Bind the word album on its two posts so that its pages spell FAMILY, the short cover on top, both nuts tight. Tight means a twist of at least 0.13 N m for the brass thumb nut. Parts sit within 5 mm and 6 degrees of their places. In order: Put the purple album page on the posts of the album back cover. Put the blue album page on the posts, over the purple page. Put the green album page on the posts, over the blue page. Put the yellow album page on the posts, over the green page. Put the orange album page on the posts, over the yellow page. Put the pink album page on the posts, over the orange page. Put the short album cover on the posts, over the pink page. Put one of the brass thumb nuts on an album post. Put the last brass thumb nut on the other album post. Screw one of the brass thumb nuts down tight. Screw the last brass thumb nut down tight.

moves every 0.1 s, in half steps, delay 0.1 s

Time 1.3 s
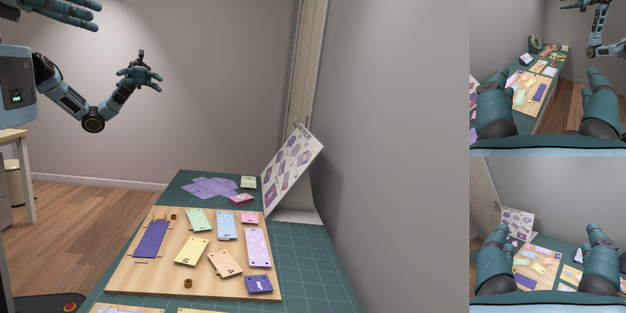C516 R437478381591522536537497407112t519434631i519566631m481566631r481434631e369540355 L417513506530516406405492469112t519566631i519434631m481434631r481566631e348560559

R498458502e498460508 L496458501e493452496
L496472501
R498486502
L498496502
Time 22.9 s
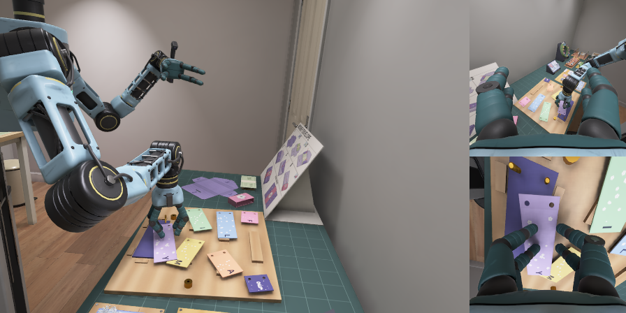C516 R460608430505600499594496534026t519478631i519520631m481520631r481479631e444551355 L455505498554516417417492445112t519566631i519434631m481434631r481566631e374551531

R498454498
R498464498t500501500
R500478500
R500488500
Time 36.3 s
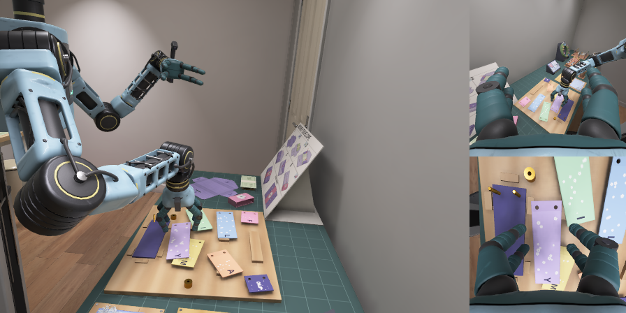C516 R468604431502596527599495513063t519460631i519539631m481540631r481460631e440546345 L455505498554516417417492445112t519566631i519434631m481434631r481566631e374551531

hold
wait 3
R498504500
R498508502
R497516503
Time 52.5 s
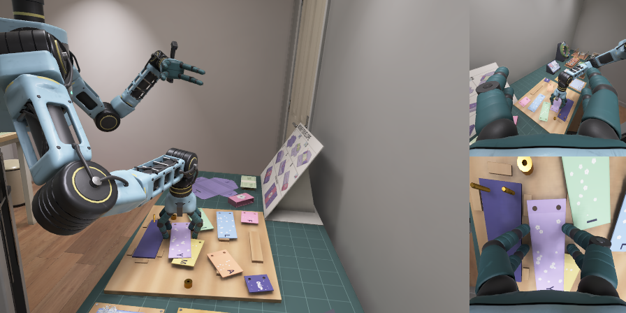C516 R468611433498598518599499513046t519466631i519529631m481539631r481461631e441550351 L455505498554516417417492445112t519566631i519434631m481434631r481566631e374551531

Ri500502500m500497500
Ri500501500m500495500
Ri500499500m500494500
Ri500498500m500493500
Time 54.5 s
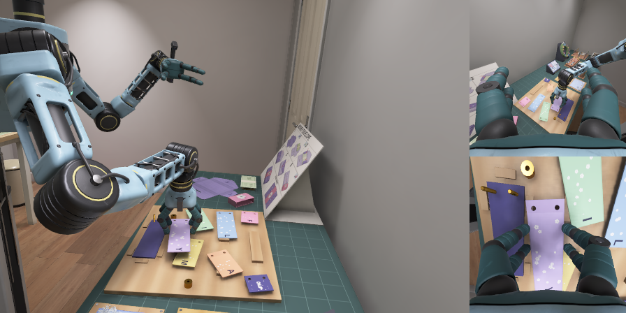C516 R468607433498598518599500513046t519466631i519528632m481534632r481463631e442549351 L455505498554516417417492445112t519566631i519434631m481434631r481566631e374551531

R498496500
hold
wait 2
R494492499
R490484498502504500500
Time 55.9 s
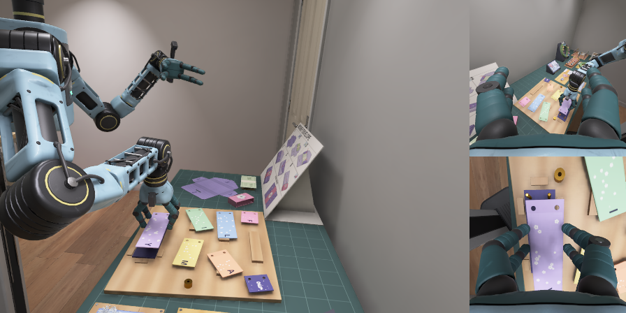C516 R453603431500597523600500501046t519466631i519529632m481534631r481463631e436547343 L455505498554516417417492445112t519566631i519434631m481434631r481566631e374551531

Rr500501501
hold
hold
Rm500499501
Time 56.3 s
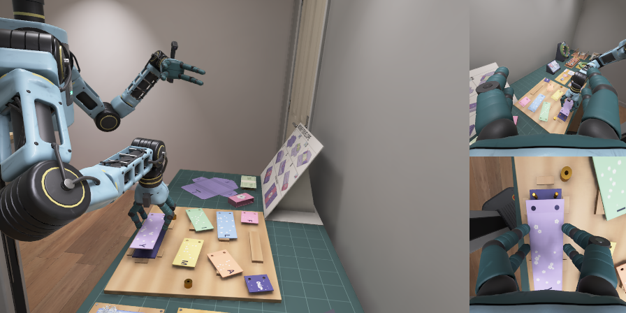C516 R450604431500597523600500500046t519466631i519529632m481533631r481463632e435547343 L456505498554516417417492445112t519566631i519434631m481434631r481566631e374551531

Rr500502500
hold
Rr500502499
hold
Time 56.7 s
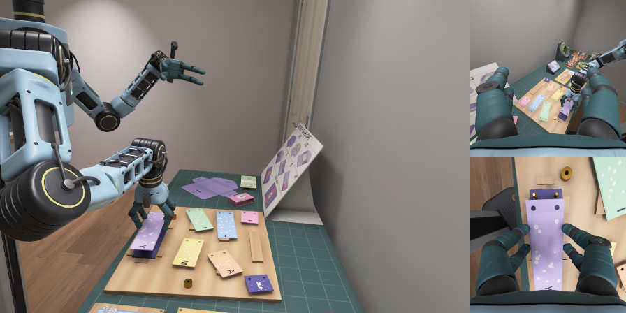C516 R450604431500597523600500500046t519466631i519529632m481534632r481463632e435547343 L455505498554516417417492445112t519566631i519434631m481434631r481566631e374551531

hold
R498500508m500499499
R498502520
R498504528
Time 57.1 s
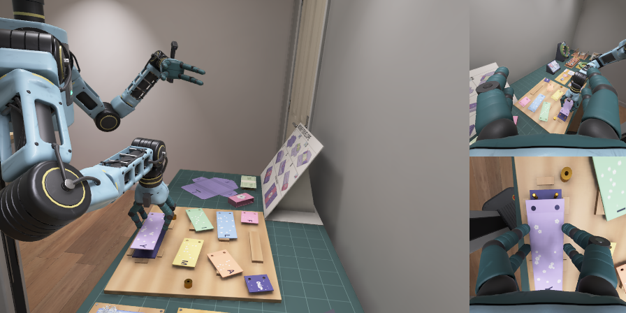C516 R450604431500597523600500500046t519466631i519529632m481534632r481463631e435548343 L455505498554516417417492445112t519566631i519434631m481434631r481566631e374551531

R498506528
R500506520
R499506512r500501500
R499508506m500498500
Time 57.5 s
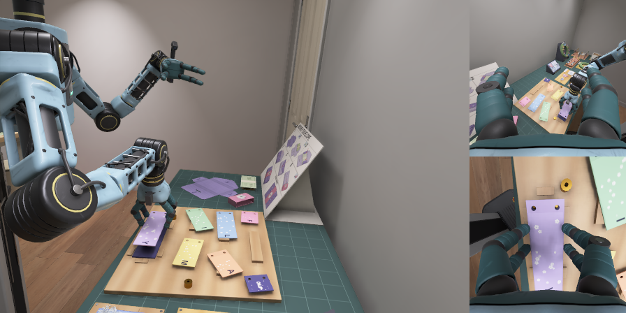C516 R450605435500597523600500500046t519466631i519529632m481534631r481463631e435551347 L456505498554516417417492445112t519566631i519434631m481434631r481566631e374551531

R498508502
R498512500
R498516500
R498522498
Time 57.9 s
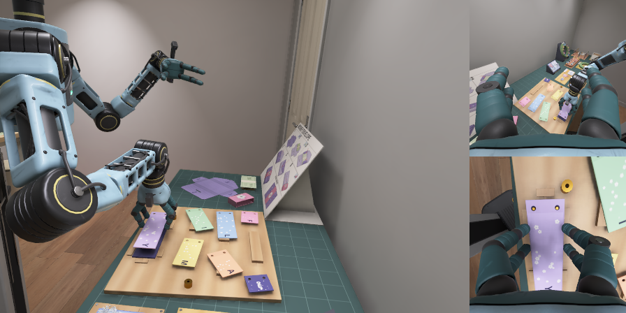C516 R450606436500597523600500500046t519466631i519529632m481534631r481463631e434552348 L455505498554516417417492445112t519566631i519434631m481434631r481566631e374551531

R498524498
R498522500
R498518500
hold
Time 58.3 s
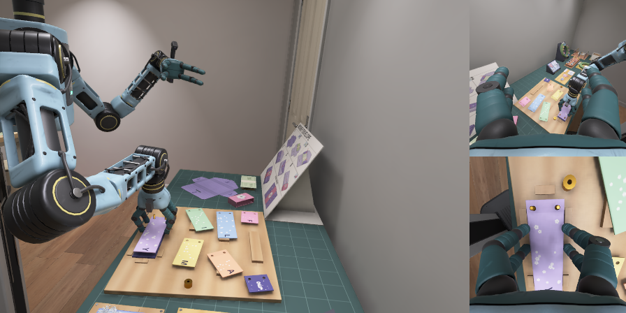C516 R450610436500597523600500500046t519466631i519529632m481534631r481463631e434552348 L455505498554516417417492445112t519566631i519434631m481434631r481566631e374551531

hold
Rr500501500
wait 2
Rt500492500i500514499m500508500r500491500
Rm500509500r500490500
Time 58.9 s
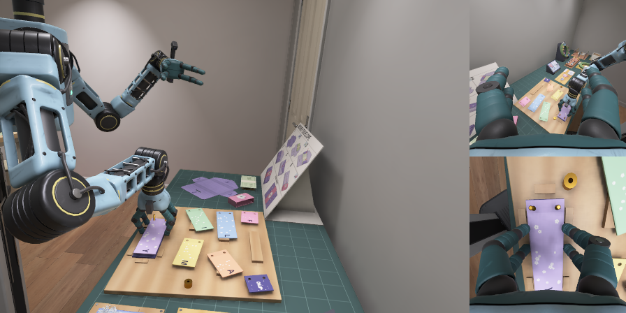C516 R450611436500597523600500500046t519466631i519529632m481534631r481463631e433553348 L455505498554516417417492445112t519566631i519434631m481434631r481566631e374551531

Rm500511500r500489500
Rm500509499
Ri500502500m500508500r500502500
Rr500505500
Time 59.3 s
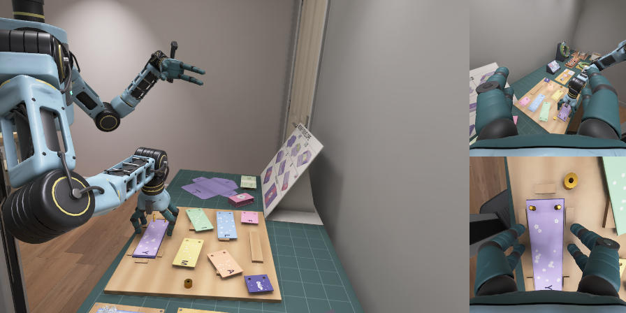C516 R450611436500597523600500500067t519459631i519542631m481543631r481453631e433553348 L455505498554516417417492445112t519566631i519434631m481434631r481566631e374551531

R498492500m500501500r500506500
R498478500m500498500r500506500e511492498
R504460501m500497500r500503500
R515444505502498500500m500497500r500501500
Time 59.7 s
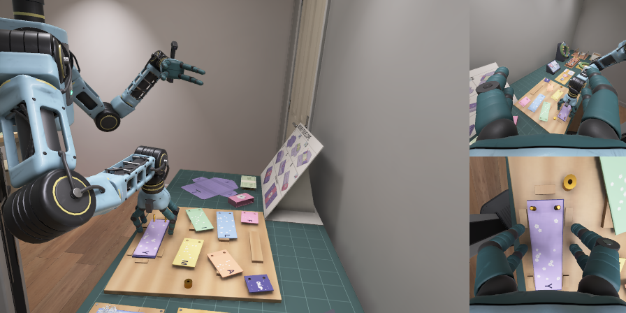C516 R450609436500597524600500500068t519459631i519542631m481544631r481459631e434552348 L455505498554516417417492445112t519566631i519434631m481434631r481566631e374551531

R540444513504496499500i500499500
R573454524506494499500
R603472535508492500500r500499500
R624484543508492500500
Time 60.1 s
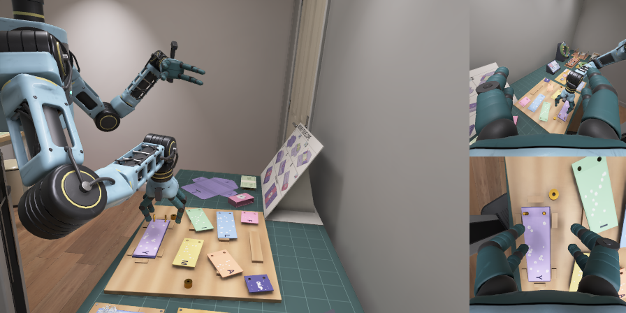C516 R457601438500597526600500502067t519459631i519542631m481542631r481459631e438551349 L455505498554516417417492445112t519566631i519434631m481434631r481566631e374551531

R633494547508492500500
R637498548508494500500
R635504548508494500500
R629510547509494498500
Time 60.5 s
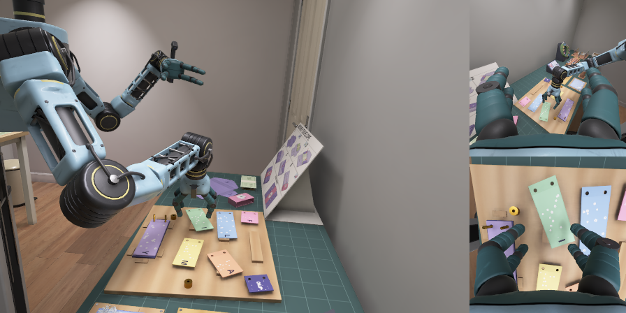C516 R479600446497596530600501506067t519459631i519542631m481542631r481458631e446551360 L456505498554516417417492445112t519566631i519434631m481434631r481566631e374551531

R612516539507494497500
R589518532507496497500
R563516522
R538514512
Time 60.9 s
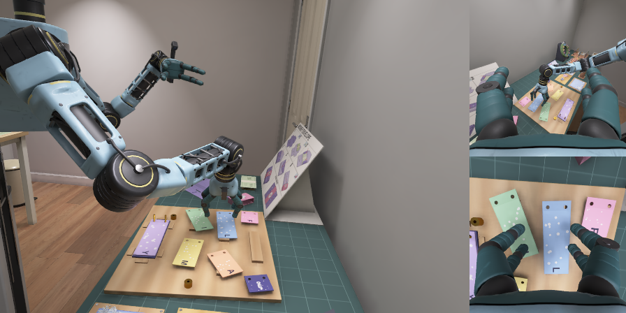C516 R497603453496594533600501509067t519459631i519542631m481542631r481458631e452550372 L456505498554516417417492445112t519566631i519434631m481434631r481566631e374551531

R519508506
R508504502
hold
hold
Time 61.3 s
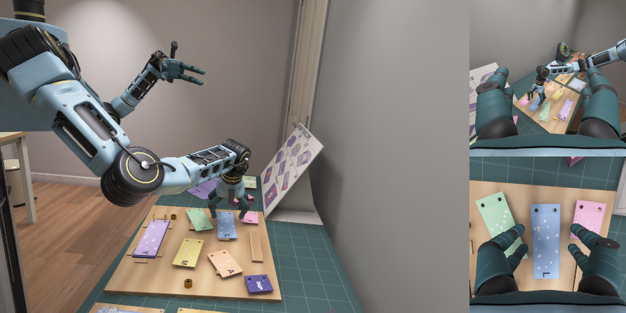C516 R500604454496594534600500510067t519459631i519542631m481542631r481458631e454550376 L455505498554516417417492445112t519566631i519434631m481434631r481566631e374551531

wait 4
R498502500
R496506499
R496514499
R497522497500498500500
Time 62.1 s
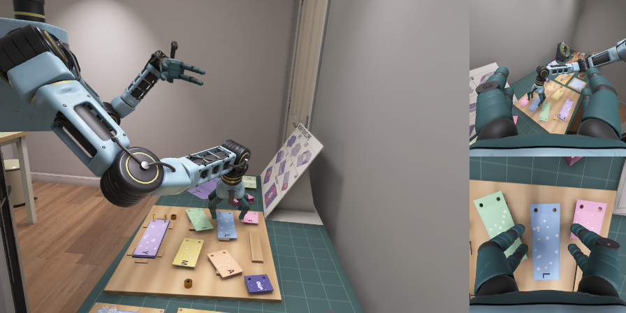C516 R501605455497594534600500509067t519459631i519542631m481542631r481458631e454550376 L455505498554516417417492445112t519566631i519434631m481434631r481566631e374551531

R498526498
R498526500
R498520500
R498516500
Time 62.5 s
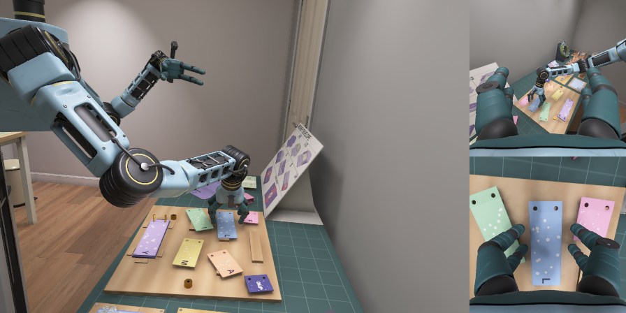C516 R500609454496594534599500510067t519459631i519542631m481542631r481458631e453551377 L455505498554516417417492445112t519566631i519434631m481434631r481566631e374551531

hold
hold
hold
hold
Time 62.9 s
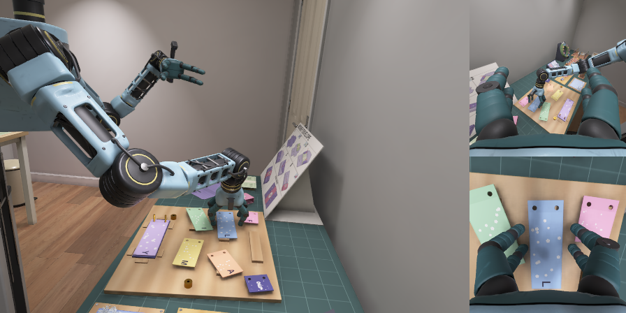C516 R500611454496594534599500510067t519459631i519542631m481542631r481458631e453551378 L455505498554516417417492445112t519566631i519434631m481434631r481566631e374551531

Rt500505500i500495500m500495500r500505500
hold
Rt500505500i500495500
Rt500505500i500495500m500495500
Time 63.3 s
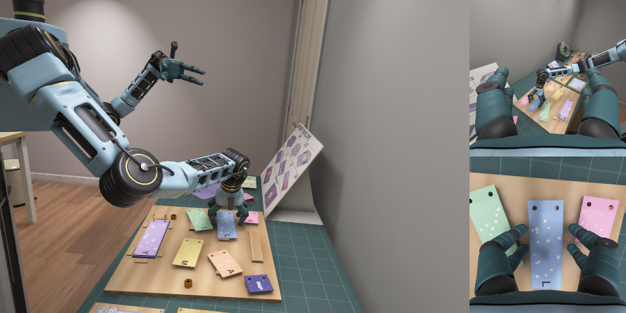C516 R500611454496594534599500510059t519463631i519538631m481541631r481459631e453551378 L455505498554516417417492445112t519566631i519434631m481434631r481566631e374551531

Rm500495500r500505500
Rt500501500i500499500m500499500r500501500
Rt500507499i500488498m500487499r500513499
Rt500516497i500476495m500474496r500526496
Rt500522494i500467489m500464490r500536490
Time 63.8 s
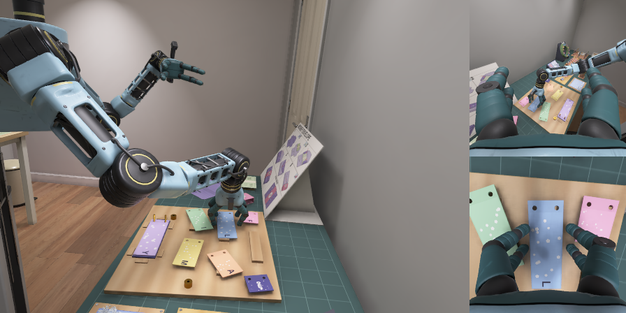C516 R500611454496594534599500510050t519467631i519533631m481538631r481460631e453551378 L455505498554516417417492445112t519566631i519434631m481434631r481566631e374551531

Rt500494501i500508501m500500501r500502500
hold
hold
hold
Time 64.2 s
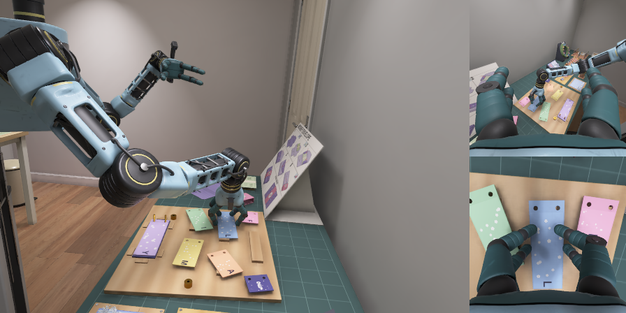C516 R500611454497594534599500510034t519473630i519523629m481533631r481464631e453551377 L455505498554516417417492445112t519566631i519434631m481434631r481566631e374551531

Rm500501500r500504500
R500494498r500505500
R500482498
R495464497r500505500
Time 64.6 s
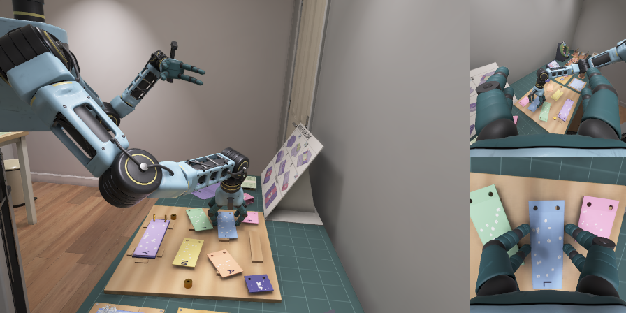C516 R500610454497594534599500510050t519467631i519533631m481534631r481464631e453551377 L455505498554516417417492445112t519566631i519434631m481434631r481566631e374551531

R483448492500502500500r500505500
R463446482500504500500m500498500
R437456470m500497500
R413474458500504500500m500496500e472502424
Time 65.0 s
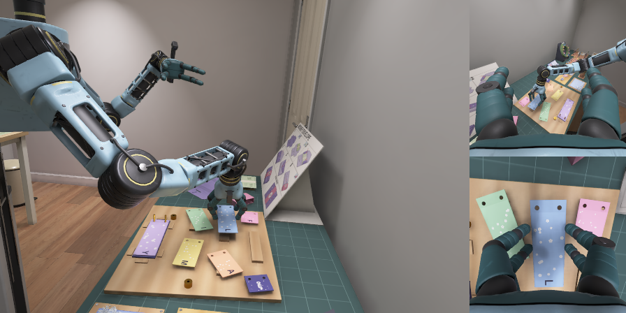C516 R498604453497594534600500509050t519467631i519533631m481536631r481467631e453550374 L456505498554516417417492445112t519566631i519434631m481434631r481566631e374551531

R396486451500504502500m500495500r500503500
R387496447500504502500
R381498445500504502500m500494499
R381500445500504502500
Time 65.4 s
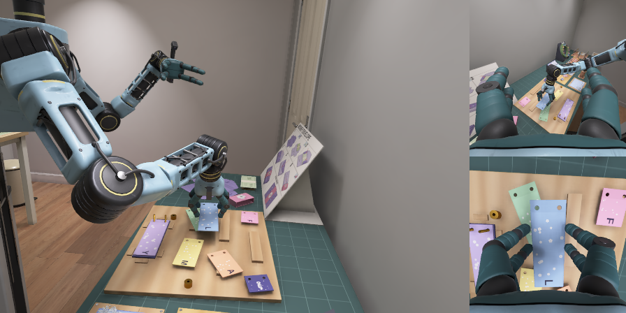C516 R484600446498594534600499507050t519467631i519533631m481536632r481467632e447551361 L455505498554516417417492445112t519566631i519434631m481434631r481566631e374551531

R379502445500504502500m500494499
R385504446500504502500r500504499
R390508449500504502500m500494499
R403510456500504502500
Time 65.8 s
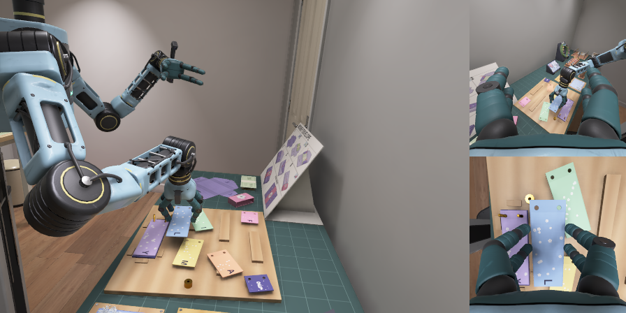C516 R465601437500594534600499504050t519467631i519533631m481535631r481466632e439548347 L455505498554516417417492445112t519566631i519434631m481434631r481566631e374551531

R420512464
R442510475r500505499
R465508484m500494500
R481504492
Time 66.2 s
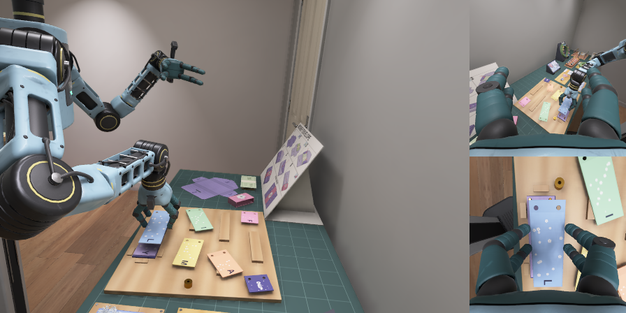C516 R451602431500594534600500502050t519467631i519533631m481534631r481465631e433544338 L455505498554516417417492445112t519566631i519434631m481434631r481566631e374551531

Rr500506499
hold
hold
Rr500506499
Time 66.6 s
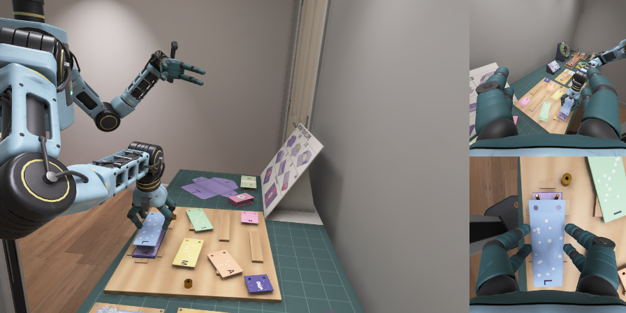C516 R449603430499594534600500502050t519467631i519533631m481534631r481466631e432543337 L456505498554516417417492445112t519566631i519434631m481434631r481566631e374551531

hold
Rm500493499
Rr500506499
hold
Rr500507500
hold
Rm500493499
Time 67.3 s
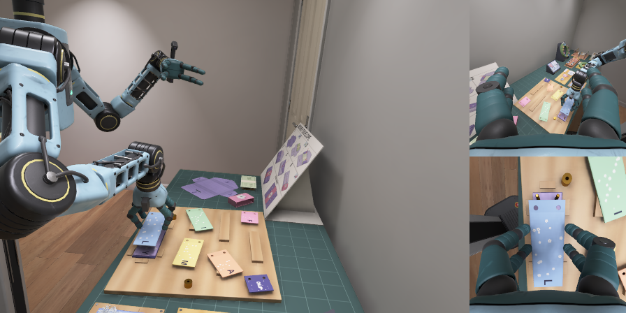C516 R449603430499594534600500502050t519467631i519533631m481534631r481466631e432543337 L456505498554516417417492445112t519566631i519434631m481434631r481566631e374551531

R498500502
R498502510498502500500
R497502522496502499500r500508499
R498504528494502501500
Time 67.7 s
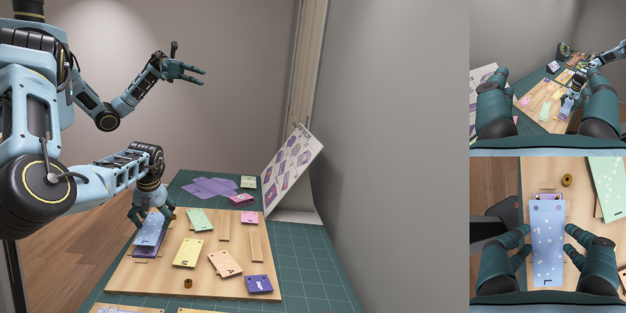C516 R449603431499594533600500502050t519467631i519533631m481534631r481466631e432544338 L456505498554516417417492445112t519566631i519434631m481434631r481566631e374551531

R499504531492502500500
R499504524m500492499
R499504514
R497506505
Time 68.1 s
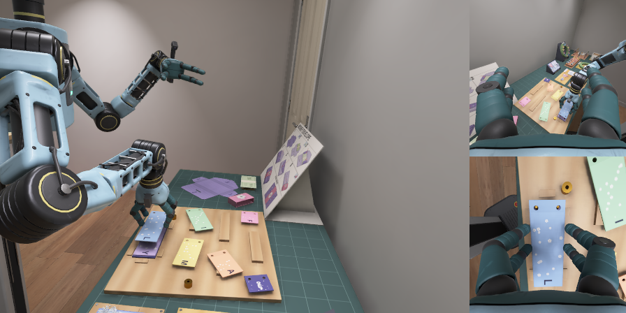C516 R449604435499596529600500501050t519467631i519533631m481534631r481466631e433549344 L456505498554516417417492445112t519566631i519434631m481434631r481566631e374551531

R498510502
R498514500r500509498
R498518500m500492498
R498522500
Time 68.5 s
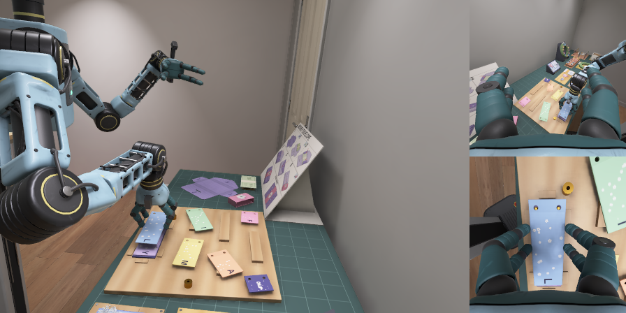C516 R449606436499596529600500501050t519467631i519533631m481534631r481466631e432550345 L455505498554516417417492445112t519566631i519434631m481434631r481566631e374551531

R498524500
R498522498r500508499
R498520498m500491499
hold
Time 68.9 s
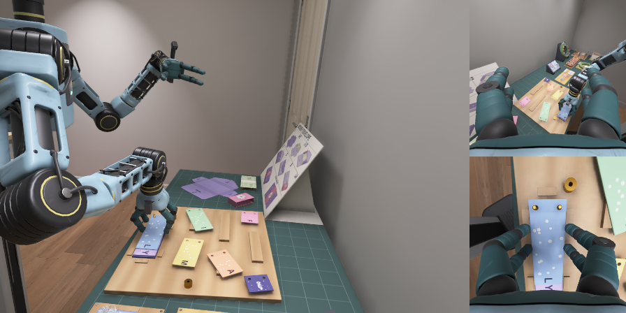C516 R449610436499596529600500501050t519467631i519533631m481534631r481467631e432551345 L455505498554516417417492445112t519566631i519434631m481434631r481566631e374551531

R498506500
hold
Rm500490499r500508500
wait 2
Rt500492500i500508500m500499500r500499500
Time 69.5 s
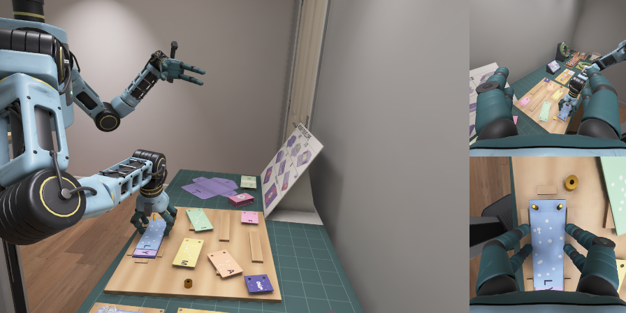C516 R449611435499596529600500501050t519467631i519533631m481534631r481466631e431551345 L455505498554516417417492445112t519566631i519434631m481434631r481566631e374551531

Rm500501500r500498500
Rt500493500i500507500m500502501r500496500
Rm500503501r500496500
Rm500504501r500495500
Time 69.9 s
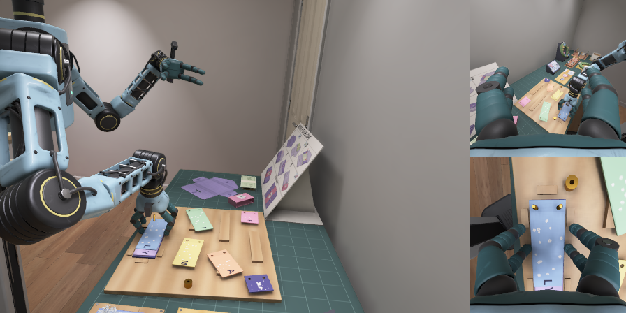C516 R449611436499596529600500501065t519459631i519540631m481535631r481464631e431551345 L455505498554516417417492445112t519566631i519434631m481434631r481566631e374551531

Rm500505500r500495500
Rm500506500
Rm500508500
R500494500m500508500
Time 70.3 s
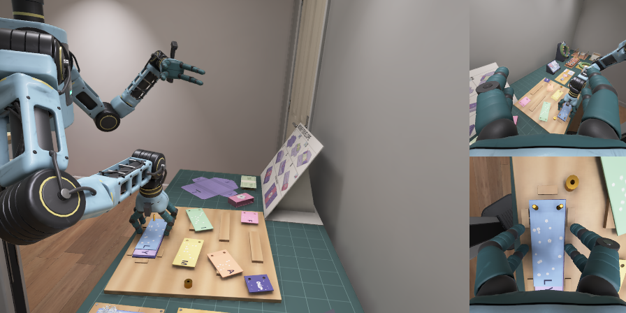C516 R449611436500596529600500501066t519459631i519541631m481536631r481459631e431551345 L455505498554516417417492445112t519566631i519434631m481434631r481566631e374551531

R500480500m500509500
R503460503500496500500m500506500
R510444508500488500500m500501500
R525444524502480500500m500498500
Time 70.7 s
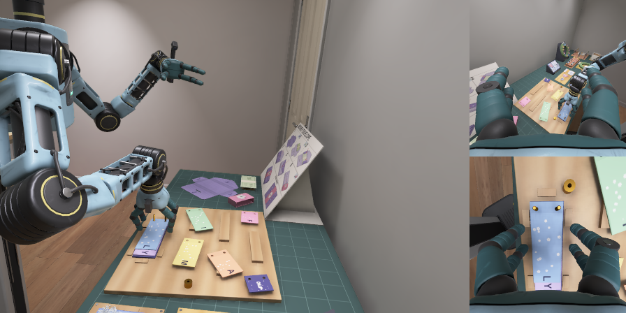C516 R450607436499596529600500502066t519458631i519541631m481544631r481459631e432551345 L456505498554516417417492445112t519566631i519434631m481434631r481566631e374551531

R550454544502472500500
R571472561502468500500m500498500
R586488574502464500500
R590500577504466499500
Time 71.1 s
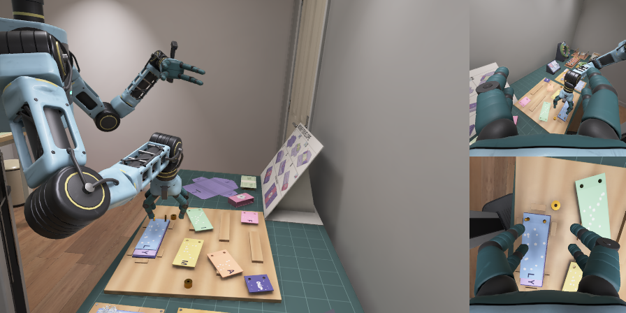C516 R458601443495595529599501517067t519458631i519541631m481542631r481459631e438552351 L455505498554516417417492445112t519566631i519434631m481434631r481566631e374551531

R588510576504468499500
R576514566504472499500
R562518553502478498500
R545516537502486498500
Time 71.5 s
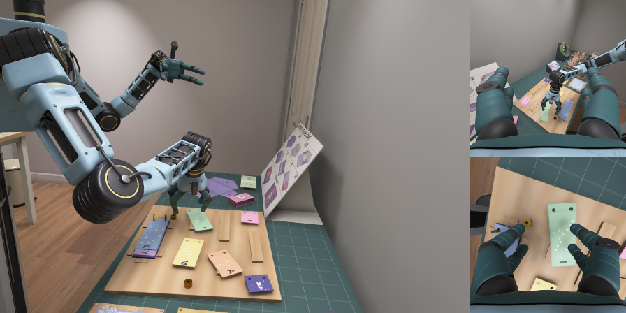C516 R471602455489595529594501534067t519458631i519541631m481542631r481459631e447554367 L456505498554516417417492445112t519566631i519434631m481434631r481566631e374551531

R528514522500492498500
hold
R503504503
hold
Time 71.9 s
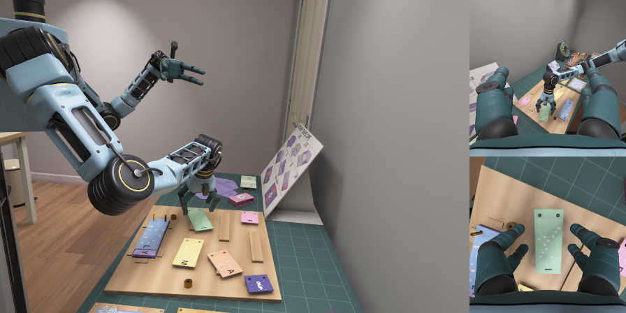C516 R476604459487595529592500539067t519458631i519541631m481542631r481459631e450553374 L455505498554516417417492445112t519566631i519434631m481434631r481566631e374551531

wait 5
R498508500500502500500
R500520500
R500530500502504500500
R500532498
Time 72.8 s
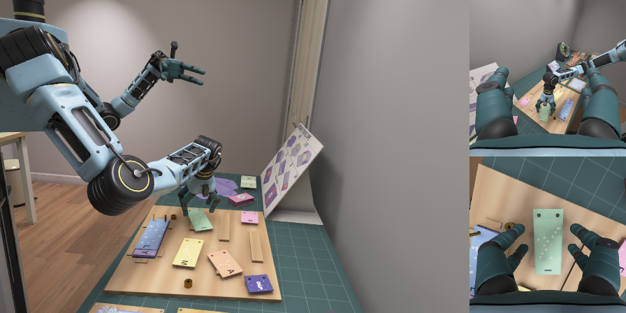C516 R476606459488595529592500538067t519458631i519541631m481542631r481459631e449554374 L455505498554516417417492445112t519566631i519434631m481434631r481566631e374551531

R498526498
R498518500
R498510500500500500500
hold
